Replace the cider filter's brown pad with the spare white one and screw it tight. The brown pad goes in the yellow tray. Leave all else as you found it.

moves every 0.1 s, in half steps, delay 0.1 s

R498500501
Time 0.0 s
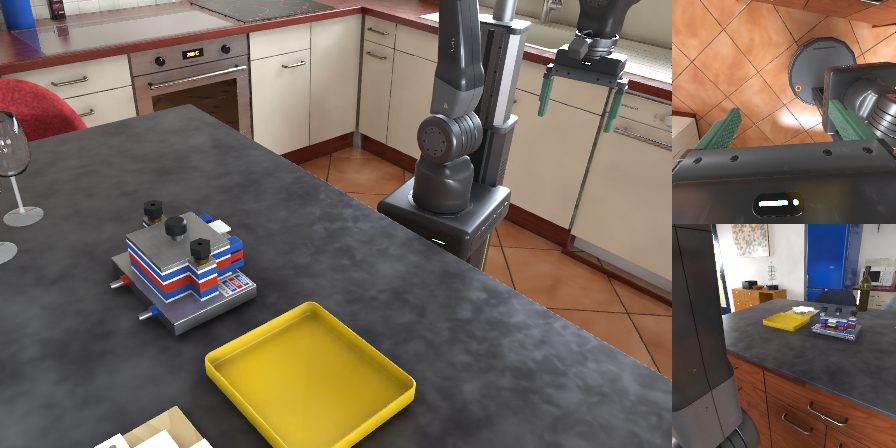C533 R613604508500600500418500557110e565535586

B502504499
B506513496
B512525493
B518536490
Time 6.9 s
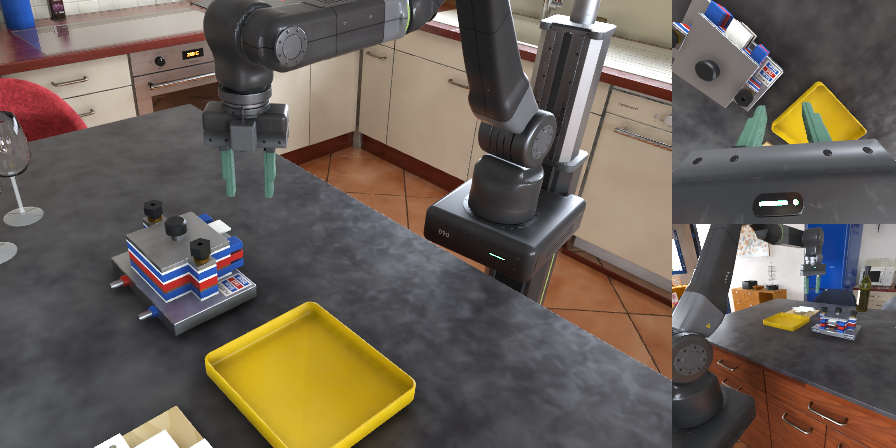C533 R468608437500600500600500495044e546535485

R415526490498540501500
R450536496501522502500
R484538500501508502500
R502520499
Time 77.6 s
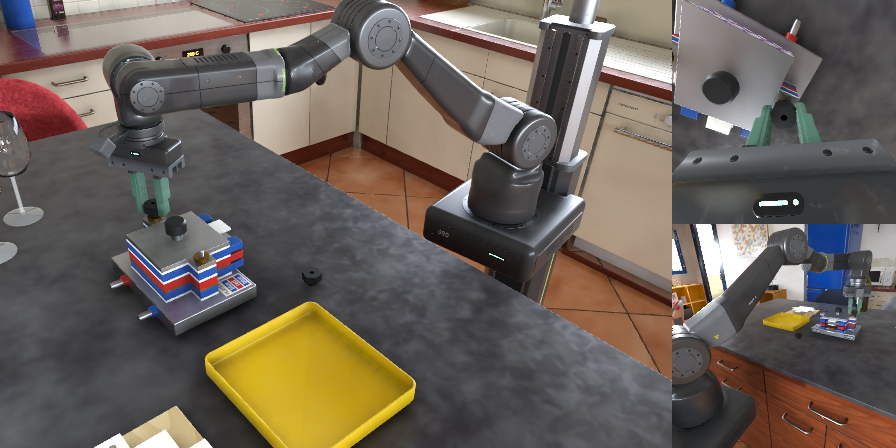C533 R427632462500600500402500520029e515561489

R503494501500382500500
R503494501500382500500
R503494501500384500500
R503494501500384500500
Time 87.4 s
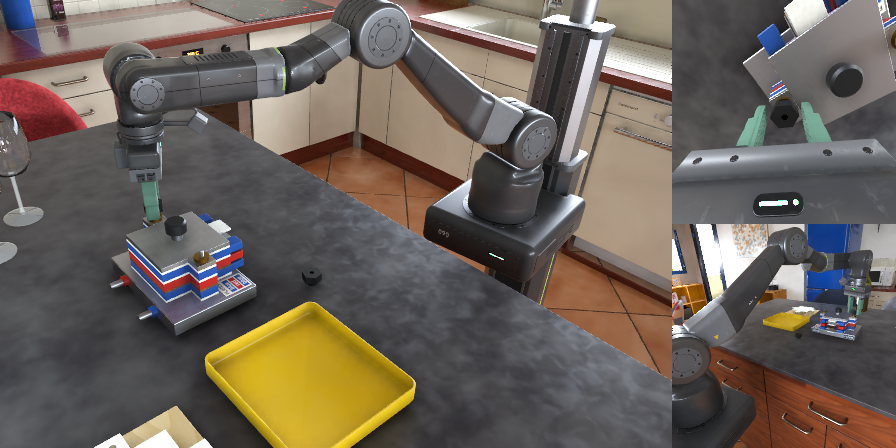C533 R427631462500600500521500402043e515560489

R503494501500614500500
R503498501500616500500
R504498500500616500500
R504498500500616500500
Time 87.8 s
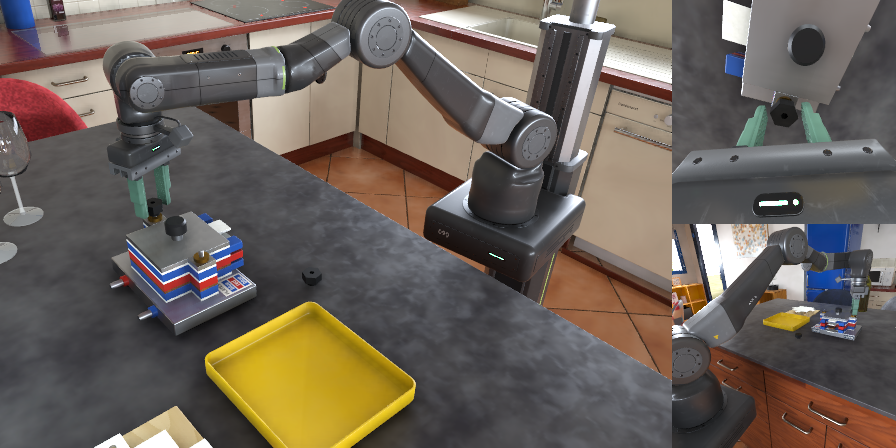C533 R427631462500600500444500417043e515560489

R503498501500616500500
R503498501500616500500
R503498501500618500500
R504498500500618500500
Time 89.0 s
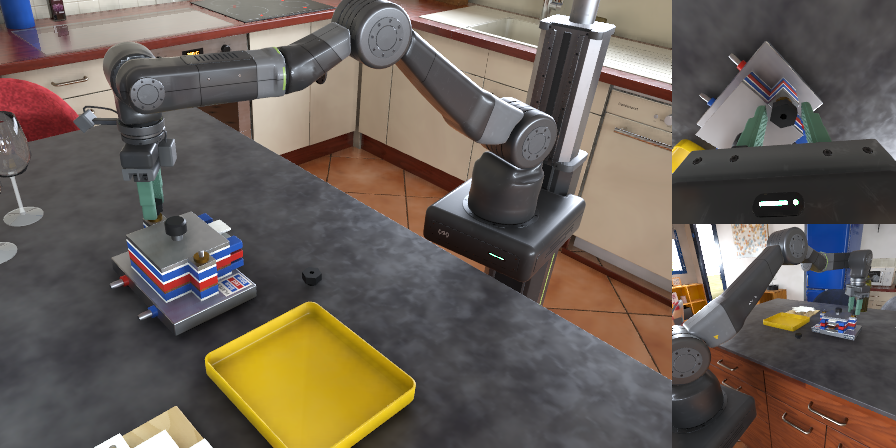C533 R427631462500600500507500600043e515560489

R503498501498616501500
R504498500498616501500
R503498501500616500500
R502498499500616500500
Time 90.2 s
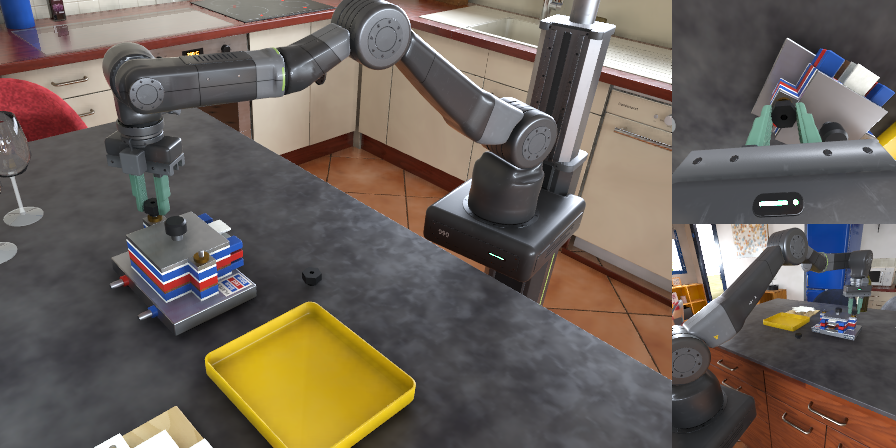C533 R427631462501600500597499474029e515561489

R503498501501438502500
R503498501500400500500
R503498501500386500500
R503498501498384501500
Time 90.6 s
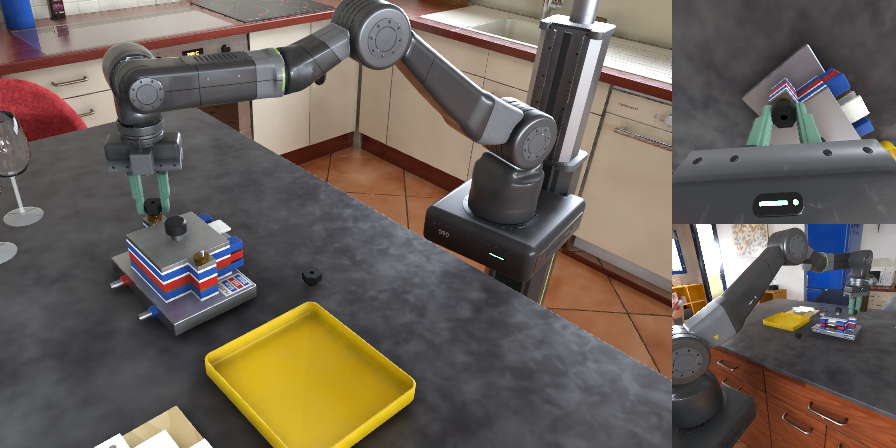C533 R427631462501600500597499526029e515561489

R503498501500382500500
R503496501500382500500
R503496501498384501500
R503496501500384500500
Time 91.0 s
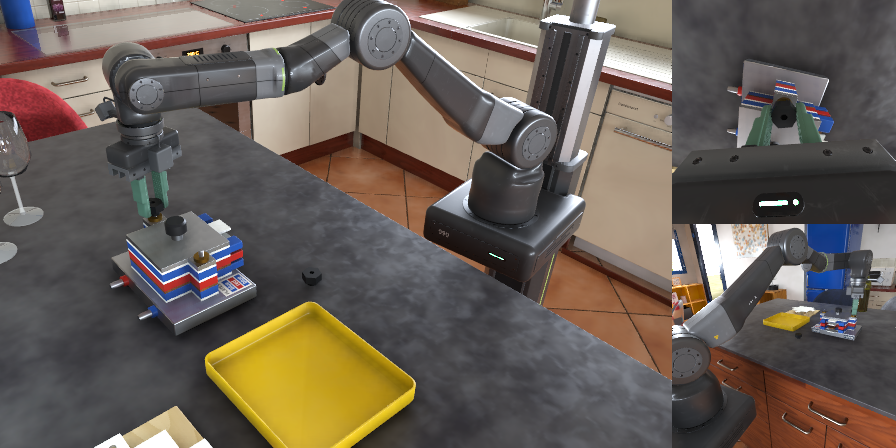C533 R427631462500600500542500591029e515561489

R503496501500384500500
R503496501500384500500
R503496501500384500500
R503496501500384500500
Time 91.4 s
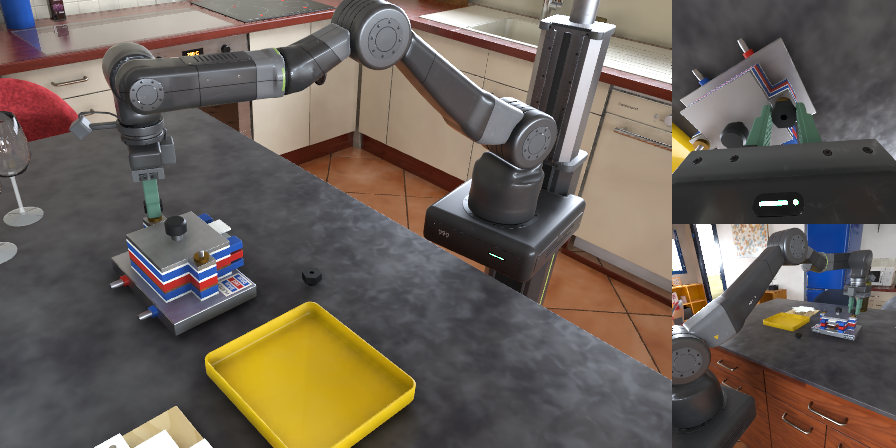C533 R427631462500600500458500591029e515561489

R503496501500382500500
R503496501500382500500
R504494503500384500500
R504494503500384500500
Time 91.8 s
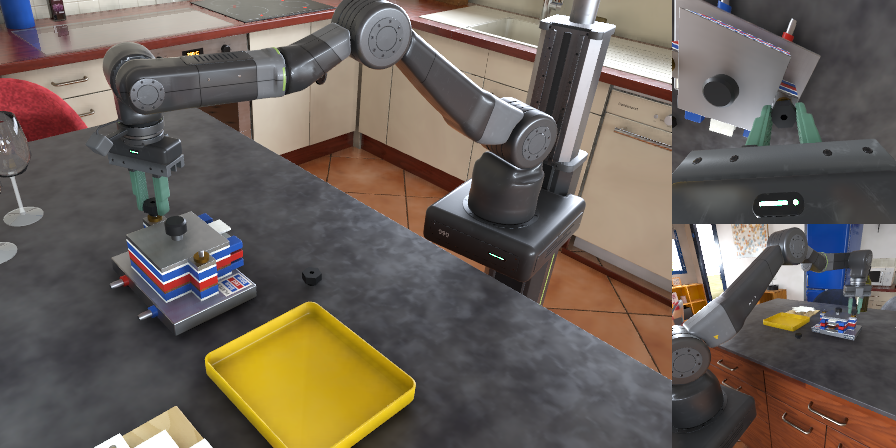C533 R427631462500600500403500526029e515561489

R503494501500384500500
R503494501500384500500
R503494501500384500500
R503494501500384500500
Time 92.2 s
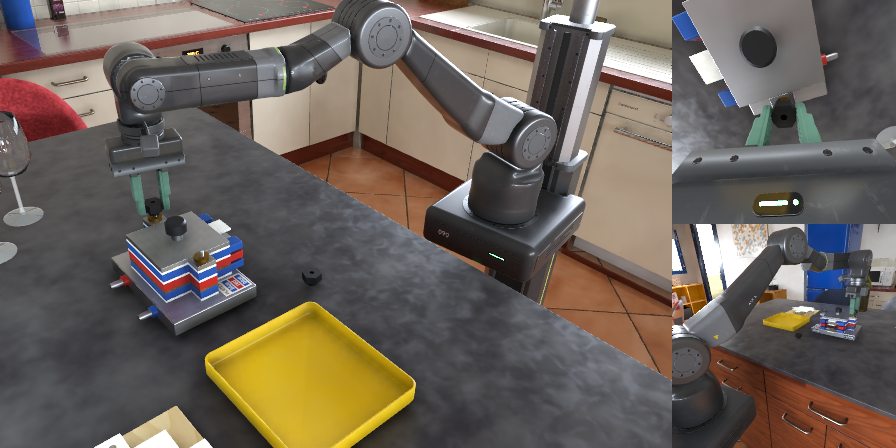C533 R427631462500600500418500443029e515560489

R503494501500382500500
R503494501500382500500
R503494501500384500500
R503494501501402502500
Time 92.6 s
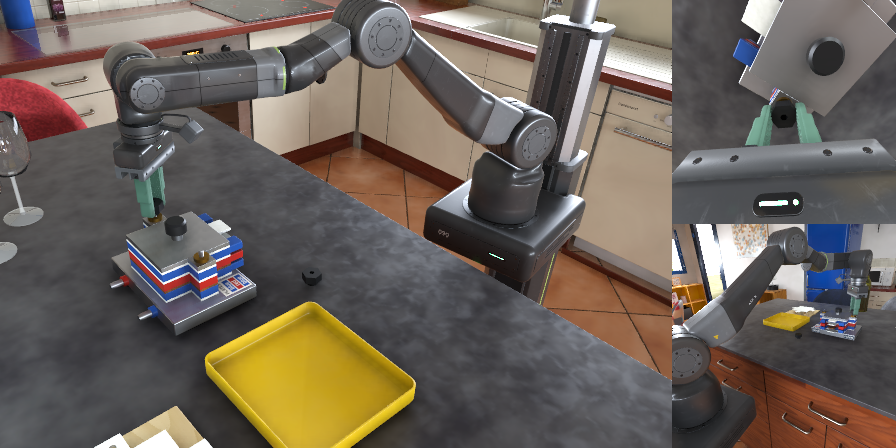C533 R427631462500600500492500400029e515560489

R503494501501446502500
hold
hold
R503498501500500500500
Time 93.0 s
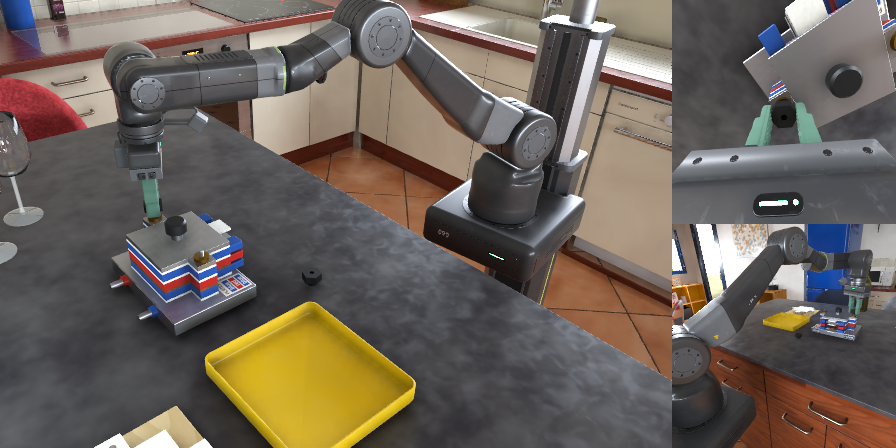C533 R427631462500600500526500403029e515560489

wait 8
R503498501500500500514
hold
hold
hold
hold
hold
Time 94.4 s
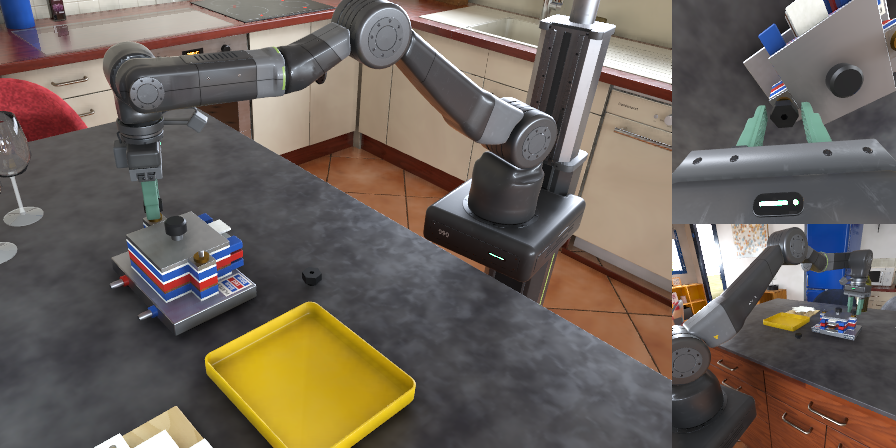C533 R426631462500600500526500403043e515560489

R504496500500522500500
R504494500501568502500
R503494501501602502500
R503496501500614500500
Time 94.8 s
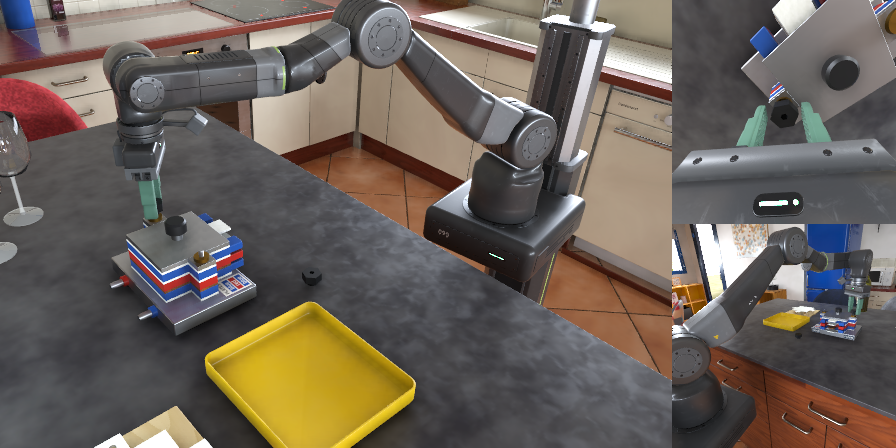C533 R427631462500600500503500400043e515560489

R503498501500616500500
R504500500500616500500
R504498500500616500500
R503498501500616500500
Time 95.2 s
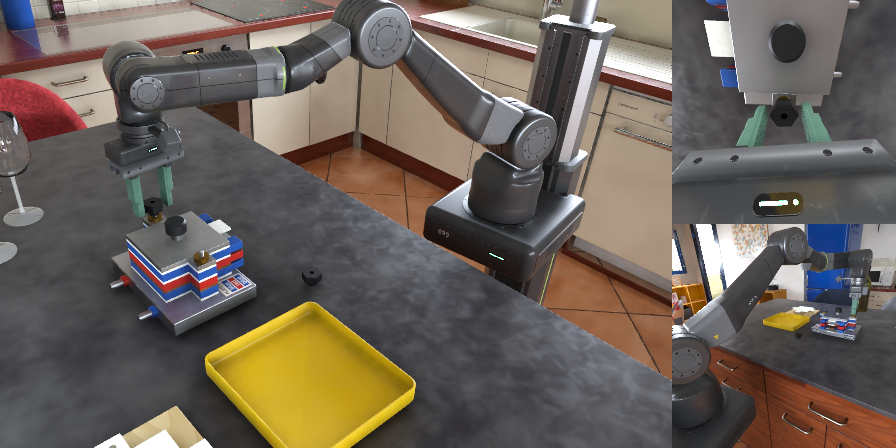C533 R427631462500600500426500432043e515560489

R503498501500616500500
R503498501500618500500
R504498500500618500500
R504498500500616500500
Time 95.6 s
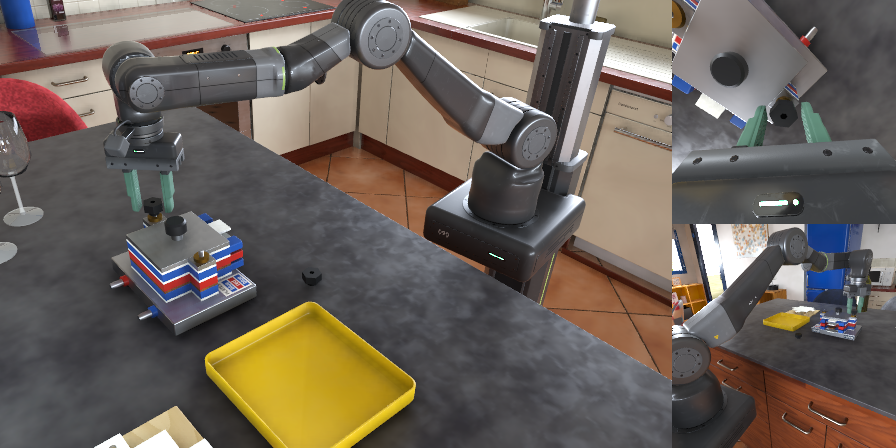C533 R427631462500600500401500513043e515561489

R504498500500616500500
R503498501500616500500
R503498501500616500500
R503498501500616500500
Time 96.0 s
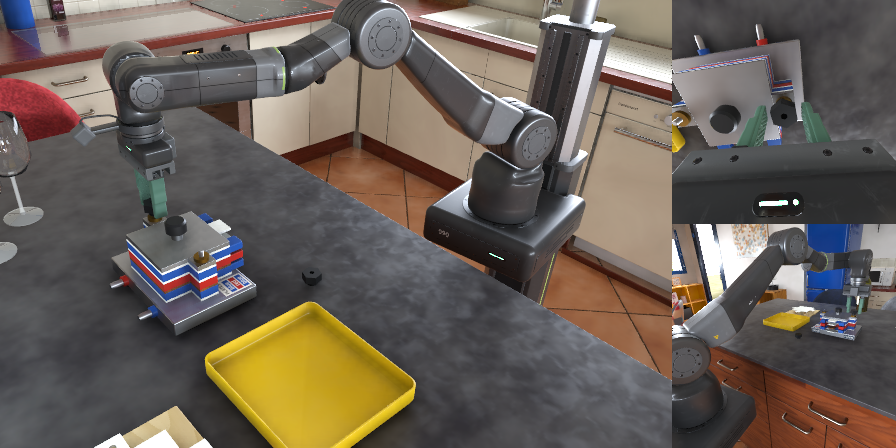C533 R427631462501600500446500584043e515561489

R503498501500616500500
R503500501500616500500
R504500500500616500500
R504498500500616500500
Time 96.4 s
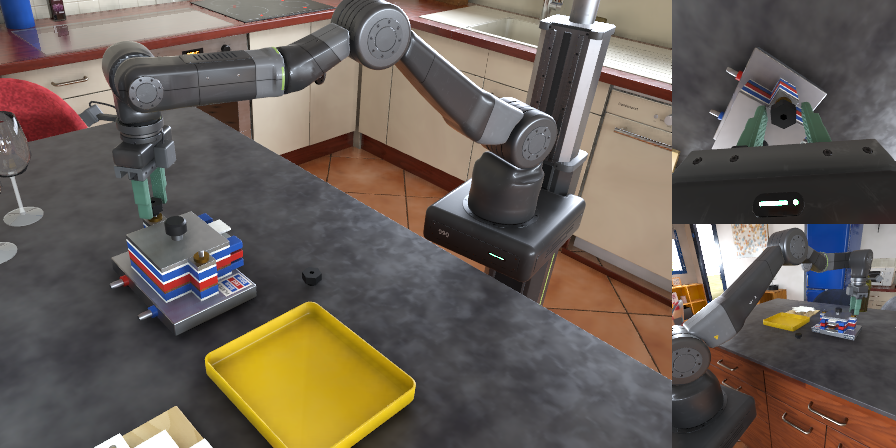C533 R427631462501600500530500595043e515561489

R503496501501616502500
R503498501501616502500
R504498500498616501500
R503498501498616501500
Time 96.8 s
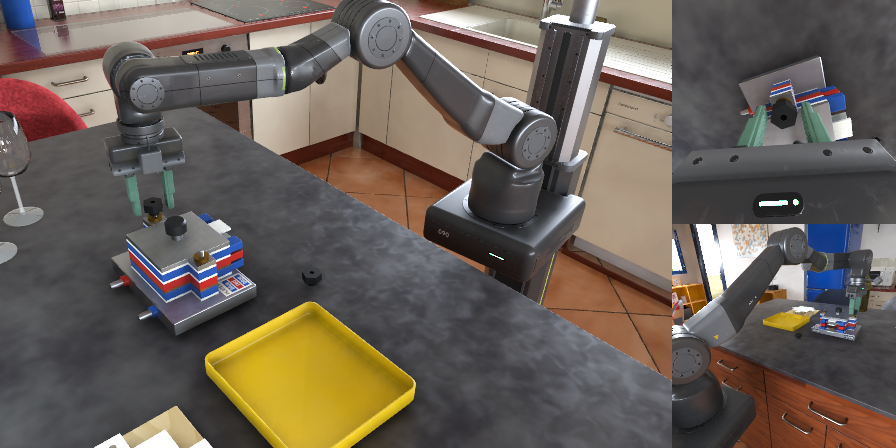C533 R427631462500600500592500538043e515560489

R503498501500596500460
R502498499500550500460
R502498499500514500460
R503498501500500500466
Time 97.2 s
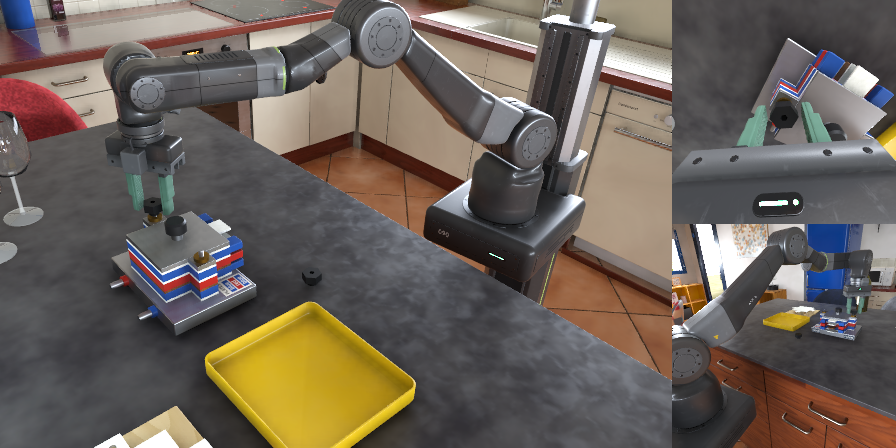C533 R427631462500600500597500474035e515560489

hold
hold
R503498501500478500500
R503498501500432500500
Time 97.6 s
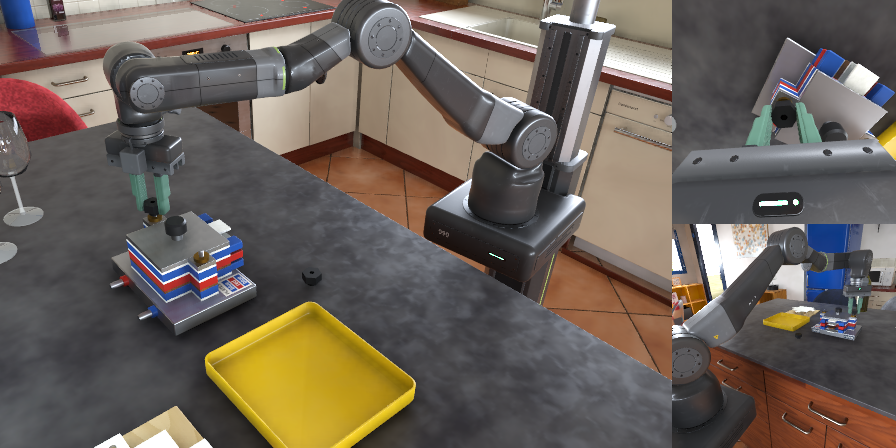C533 R427631462500600500597500476029e515560489

R503498501500398500500
R503498501500386500500
R503496501500384500500
R503496501500384500500
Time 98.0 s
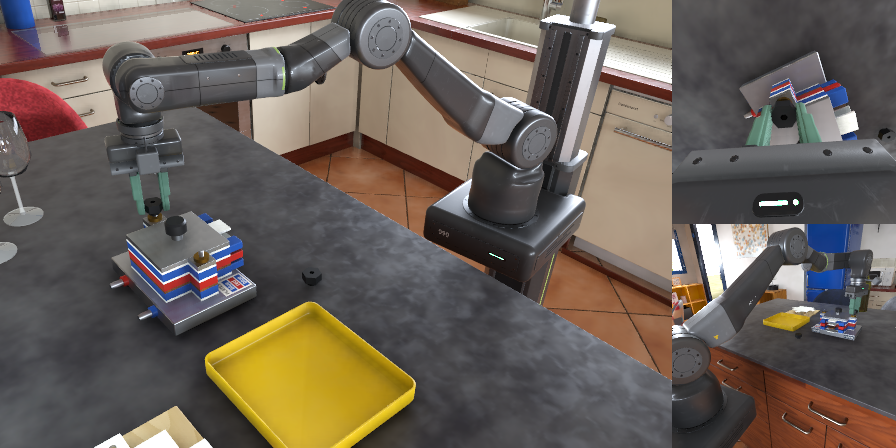C533 R427631462500600500588500548029e515561489

R503496501500384500500
R503496501500382500500
R503496501500382500500
R503496501500384500500
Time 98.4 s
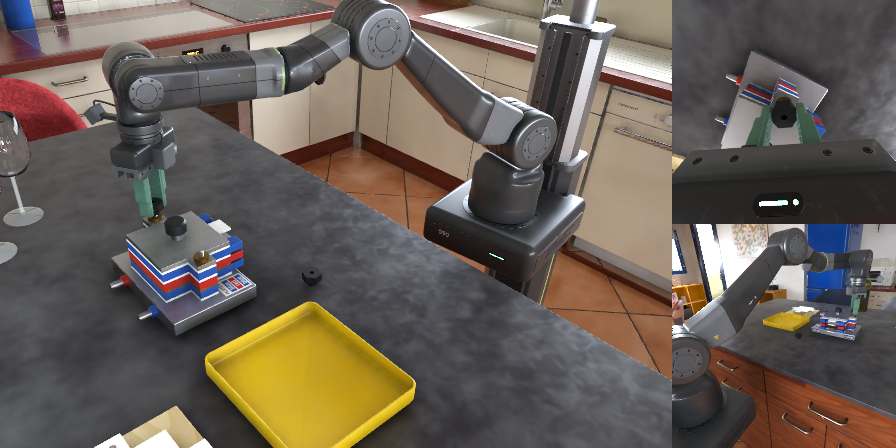C533 R427631462501600500519500598029e515561489

R503496501500384500500
R503496501500384500500
R503496501500384500500
R503494501500384500500
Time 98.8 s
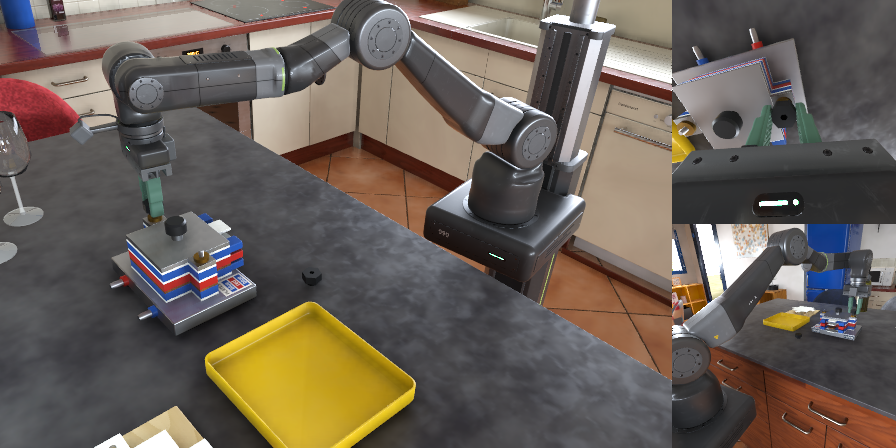C533 R427631462501600500438500578029e515561489

R503494501500382500500
R503494501500382500500
R503494501500384500500
R503494501500384500500
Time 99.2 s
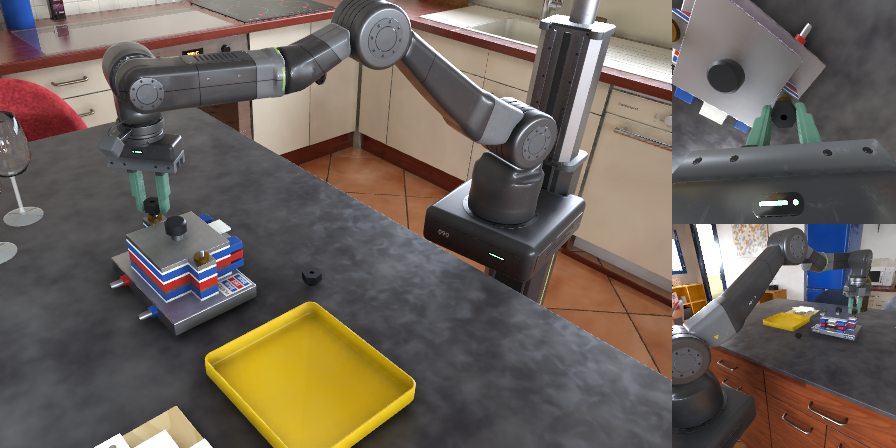C533 R427631462500600500400500502029e515561489

R503494501500384500500
R503494501500384500500
R503494501500384500500
R503494501500384500500
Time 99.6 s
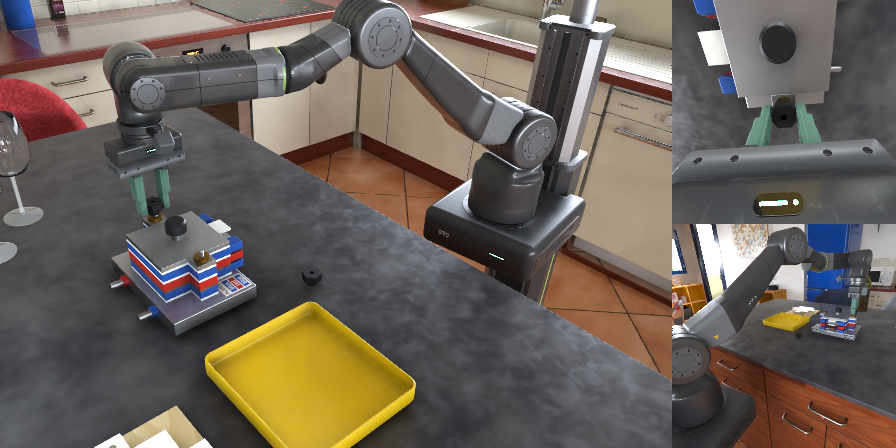C533 R427631462500600500434500425029e515560489

R503494501500382500500
R503492501500382500500
R503492501500406500500
R503492501500452500500
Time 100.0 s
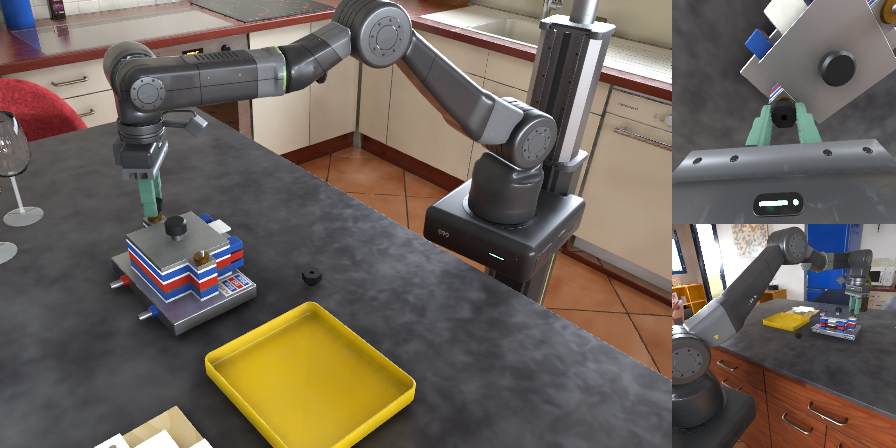C533 R427631462500600500514500401029e515560489

R503492501500486500500
hold
hold
R503498501500500500500
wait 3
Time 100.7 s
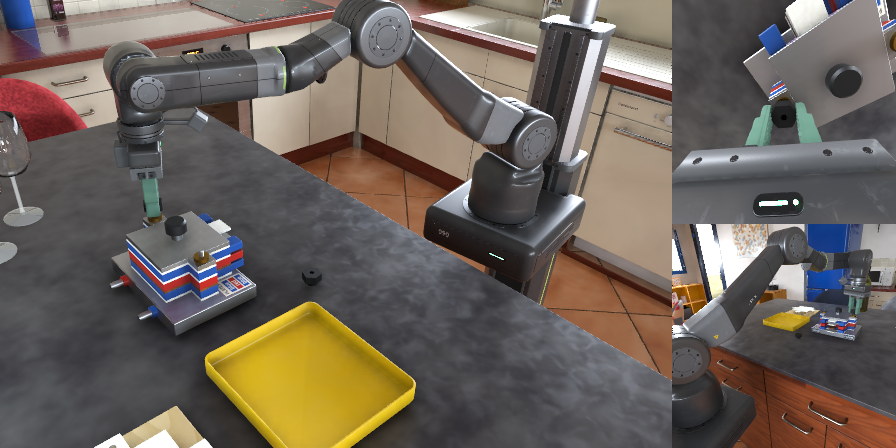C533 R427631462500600500526500404029e515560489

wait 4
R503498501500500500514
hold
hold
hold
R504498500500506500500
R504496500500540500500
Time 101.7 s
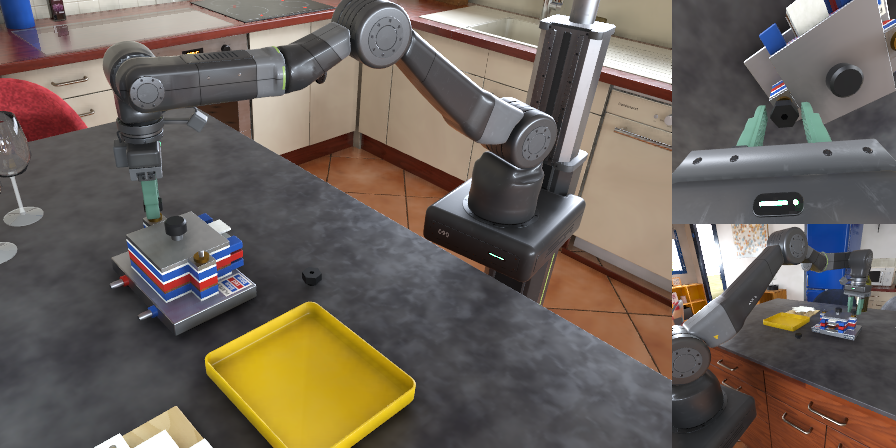C533 R426631462500600500526500404043e515560489

R504494500500574500500
R503496501500590500500
R503498501500592500500
R503500501500594500500
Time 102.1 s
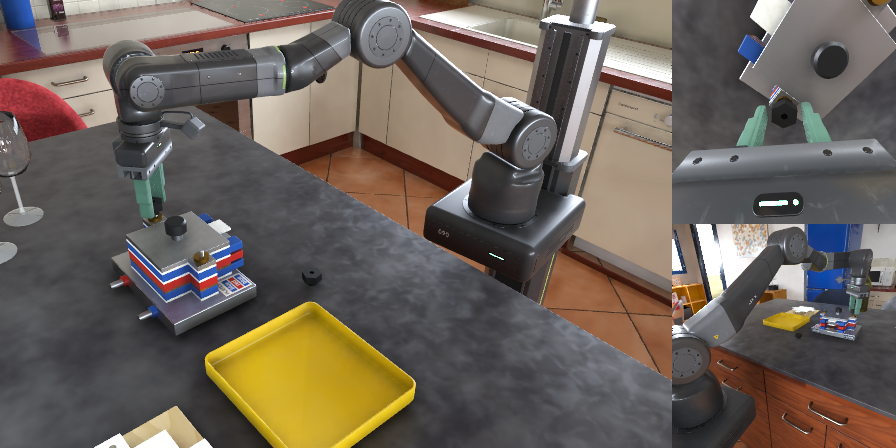C533 R427630462500600500481500402043e515560489

R504500500500586500460
R504500500500554500460
R503498501501520502460
hold
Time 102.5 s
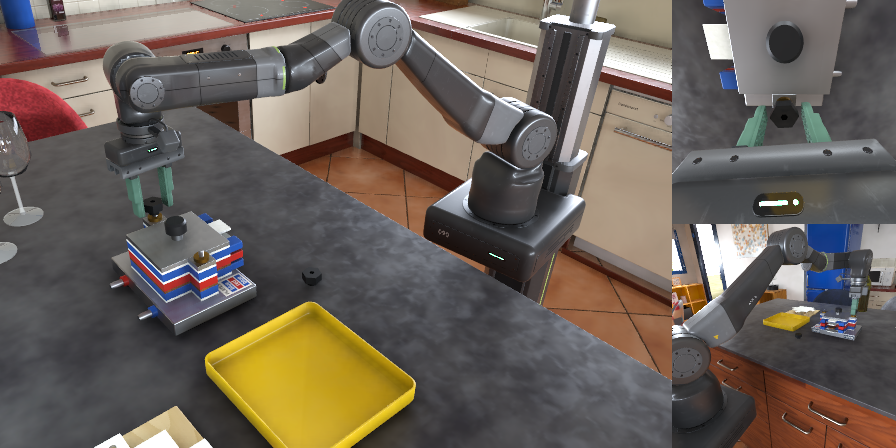C533 R427631462500600500430500428043e515560489

R503498501500500500471
hold
R503498501500492500500
R504496500500460500500
R504496500500426500500
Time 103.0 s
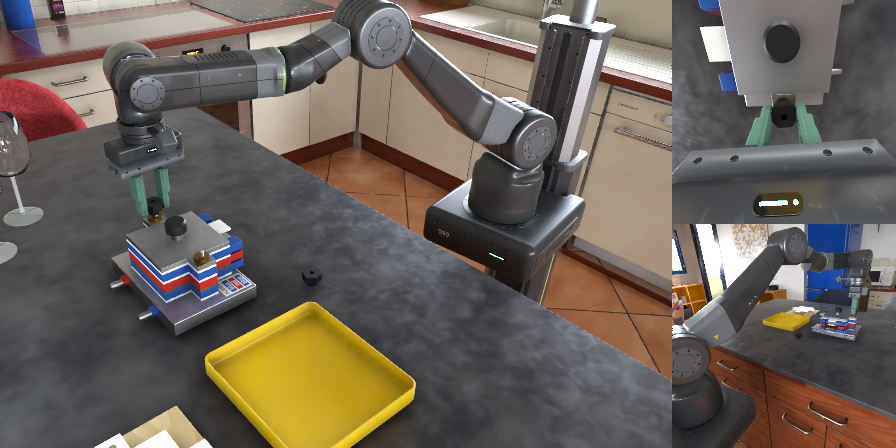C533 R427631462500600500431500428029e515560489

R504494500500410500500
R503494501500408500500
R504494503500408500500
R504492503500414500500
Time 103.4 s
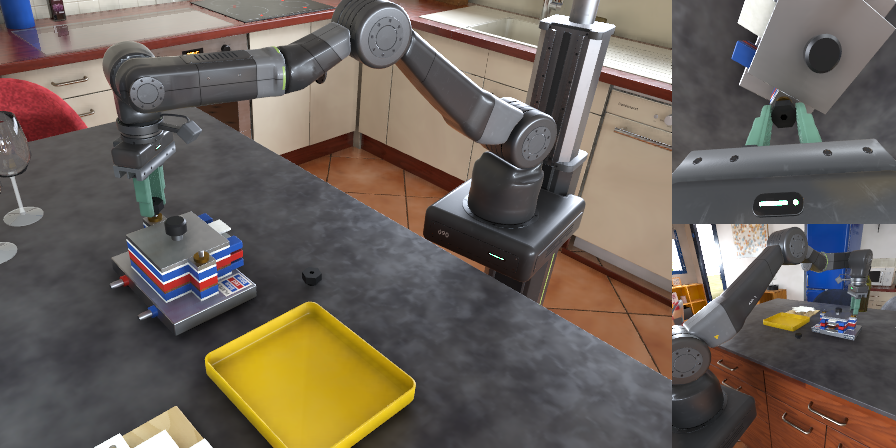C533 R427631462500600500485500401029e515560489

R504494500500446500500
R503498501500480500500
hold
hold
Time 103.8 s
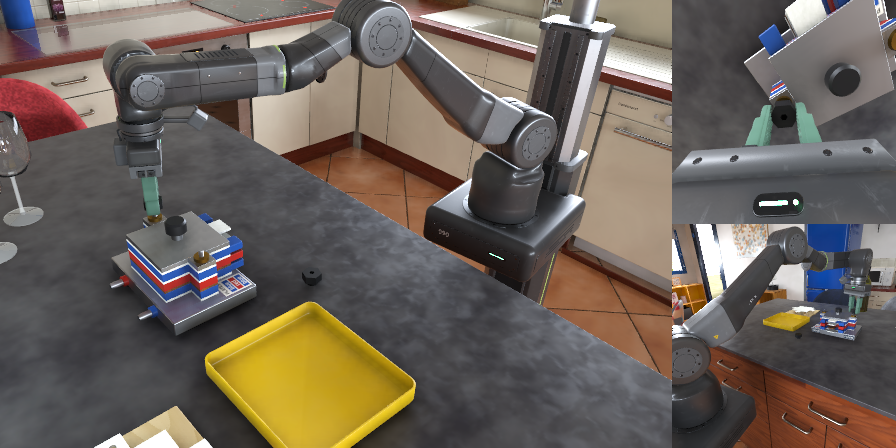C533 R427630462500600500526500403029e515560489

R507474505
R509454513500502500500
R521460539501506502500
R531484565500508500500
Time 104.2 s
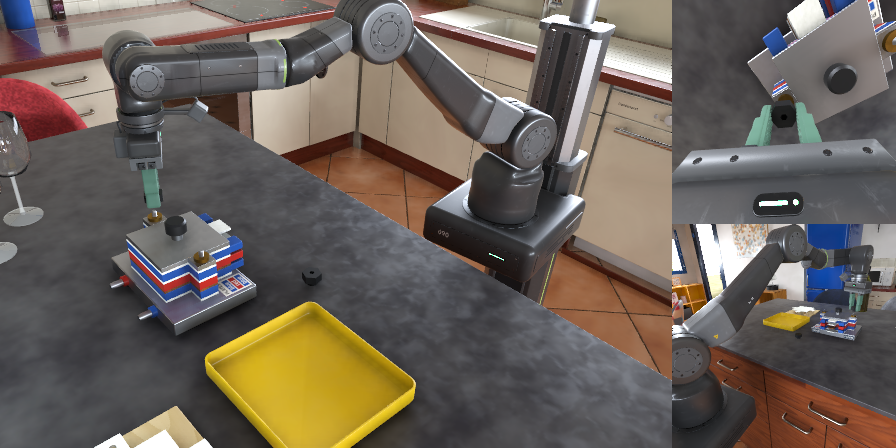C533 R427625463500600500526500403029e516558490

R538494577500510500500
R538496577500510500500
R537496576500510500500
R537498576500510500500
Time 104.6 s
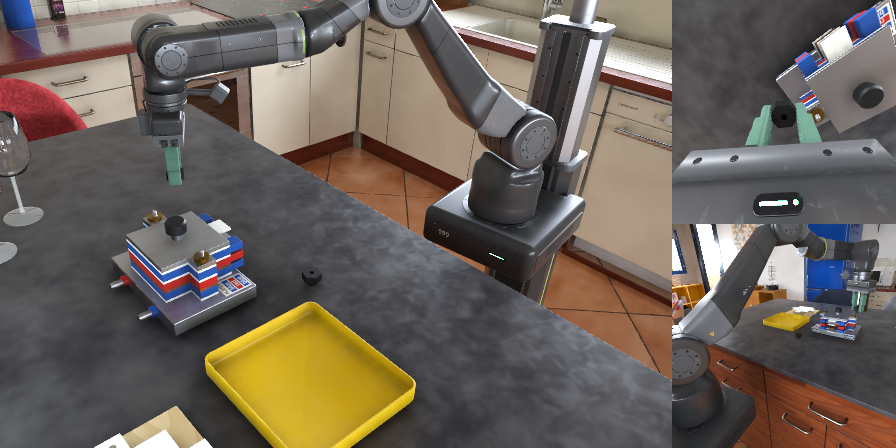C533 R434624478500600500519500402029e523546499

R537506576500510500500
R535518572502508499500
R525540555502506499500
R518562536500506500500
